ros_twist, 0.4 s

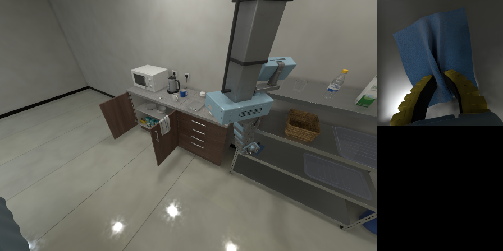R 655 249 510, 48 34 -81, 58 -81 0, 17. Base. Camera -483 -564 1816, 27 74 -62, 94 -34 0

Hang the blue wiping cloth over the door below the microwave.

twist: {linear: {x: -0.003, y: -0.003, z: 0.000}, angular: {x: 0.01, y: 0.00, z: 0.00}}
gripper: {position: 0.005}
cmd_vel: {linear: {x: 0.000, y: 0.000}, angular: {z: 0.000}}
